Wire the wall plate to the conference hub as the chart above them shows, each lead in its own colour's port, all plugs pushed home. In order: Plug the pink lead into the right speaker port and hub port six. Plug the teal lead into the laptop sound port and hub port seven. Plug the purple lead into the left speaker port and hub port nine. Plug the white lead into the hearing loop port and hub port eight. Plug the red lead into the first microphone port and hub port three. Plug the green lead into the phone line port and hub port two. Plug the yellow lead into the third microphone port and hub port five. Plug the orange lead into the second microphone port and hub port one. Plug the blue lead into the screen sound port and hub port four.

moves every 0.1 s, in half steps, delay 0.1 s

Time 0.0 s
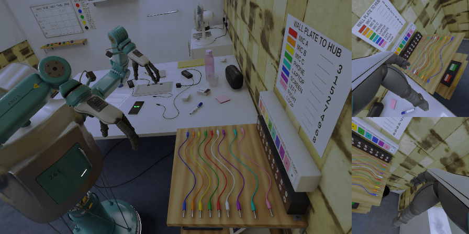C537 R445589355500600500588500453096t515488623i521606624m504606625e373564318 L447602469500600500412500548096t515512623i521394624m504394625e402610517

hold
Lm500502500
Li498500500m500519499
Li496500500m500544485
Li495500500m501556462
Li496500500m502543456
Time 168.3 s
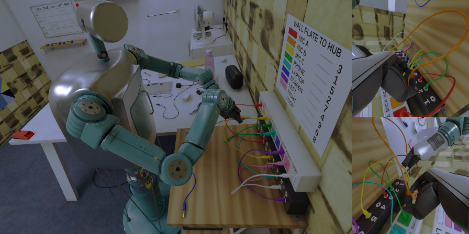C537 R548642422563577485509512599002t517534606i518558608m506545564e478622350 L542657450564577503510488599002t518466606i518442608m506455563e476623530

R540518556i501495497 L556574510t500495498i501505498
R541520557t501505498i501494497 L558576511t500494497i501506497
R545520555t501506497i502493496m500500499 L559572510501498498500t500493497
R544520548t501507497 L557568509t501492496i502507496m500500499
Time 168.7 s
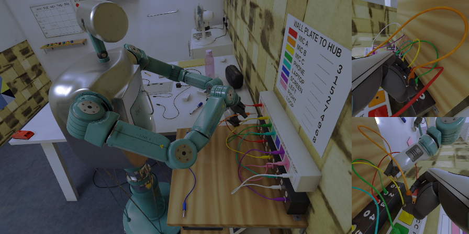C537 R557646434562577485508512599002t518534606i518558608m506545564e482620362 L555673452564577503510488599002t518466606i518442608m506455563e478626525

R541518537501498498500i502492495 L555562508t501491496i502508496
R534516521t501508496i501491494 L545546505
R525510509e509482517 L534528501
R513506501t501507497i501492495 L519512499i501509495
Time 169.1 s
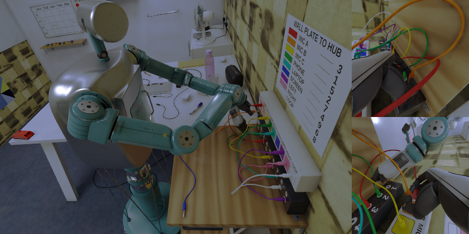C537 R565649441563577486507512599002t518534606i519558608m506545563e485616373 L565684453564576503509488599002t518465606i519442608m507455562e482627516

Rt500505498i501494497 Lt500494497i500507497
Rt500504499i501495498 Lt500496498i500504498
L500500500
Rt500505498i501494497m500500501 Lt500495498i501506497m500500501
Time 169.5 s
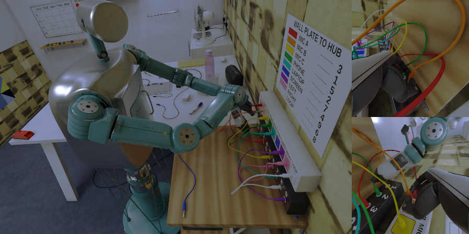C537 R566650441563576486507512599002t518534607i518558608m506545563e486615374 L567685453565576504509487599002t518465606i519442608m507455562e483627513

R500500500t500508496i501492495 L504502500t500492496i501508495
R499502502500498500500t501509496i502491495e505494498 L509504500499502502500t501491496i502509495
R501502503e507488495 L509504500i502509495
R504500500500498500500m500500499e507486495 L505502498
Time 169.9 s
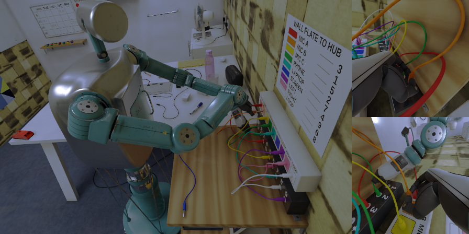C537 R566650441563576487506512599002t518534607i519557608m506545564e486614374 L568686453564577503510488599002t518465606i519442608m506455563e484627512

Ri501491494e505488498 L503500499m500500499
R503500499 L503500499
R503500499e508488498 L504500500
R504500500e508486498 L504500500
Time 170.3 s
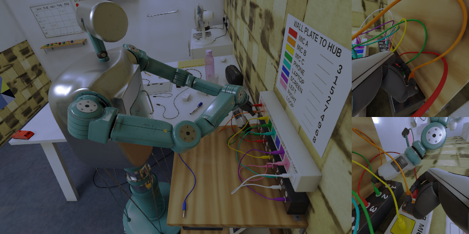C537 R567650441563576487506512599002t518534607i518557608m506545563e487612373 L569686453564577503510488599002t518465607i519442608m507455563e484627511

R507500499 L504500500
R505500498 L507500499
R507500499 L507500499
R509500500e505488503 L508500498
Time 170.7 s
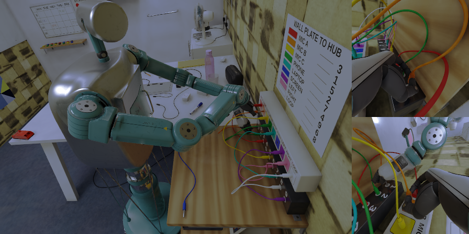C537 R568650441563576487506512599002t518534607i518557608m506545563e488610373 L570686453564577503510488599002t518465607i519442608m507455562e485626510

R507500499e507486499 L507500499
R505500498e505488498 L505500498
R503500499
hold
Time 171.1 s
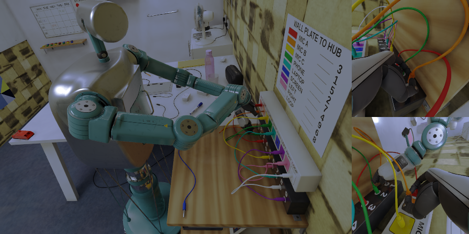C537 R569650441563576487506512599002t519534607i518557608m506545563e489608373 L571686453564577503510488599002t518465607i519442608m507455562e486626509

hold
R500500500499500502500 L502500501
R502498501500500504500t500511494i502489493e505488503 L503498499501500503500t500489494i501511494
Rt500512494e506484501 L503498499500500504500t501489494
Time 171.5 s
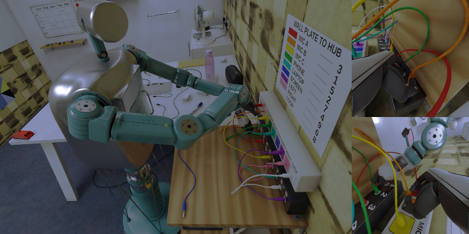C537 R569650441563577487506512599002t519534607i518557608m506545563e489607373 L571686453564577503510488599002t518465607i519442608m507455562e486626509

R503500499 Lt501487493i502512493
R503500499499500502500e503488502 L503498499t501485491i503515491
R503500499e505486503 L504500500501500503500t502483490i504517489
R504498500501500503500t500513493i503487492e504486500 L504500500t501487492i503513492
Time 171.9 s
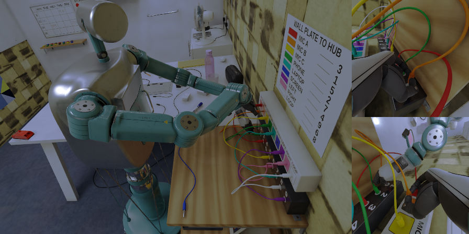C537 R569650441561578487505513599002t518534607i518557608m506545563e490605373 L572686453562578503510488599002t518465606i519442608m507455562e487626508

Rt500515491i503485490e503488502 Lt501486492
R504500500501502503500t501518490i504483489 L504498500501500503500t501484490i503515490
R504498500t501520488i504482487e504486505 Lt501482489i504517489
R504498500501500503500t501522486i504480485e505486503 L507500499499500502500t502480487i504519487
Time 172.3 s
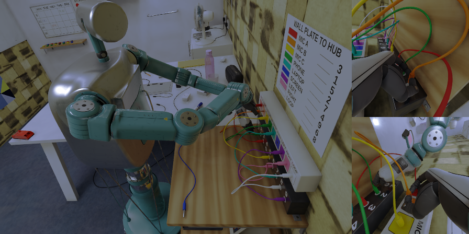C537 R570649441560579487506512599002t519534607i519557608m506545563e491602374 L572685453561579503511488599002t519465606i519442608m507455562e487625507

R507498499t502524484i505478483e504488505 L507500499t502478486i504521485
R507500499e503490504 L507498499t502477485i505522484
R510500499e503490504 L507500499t502477484
R511500497e503490506 L509500500
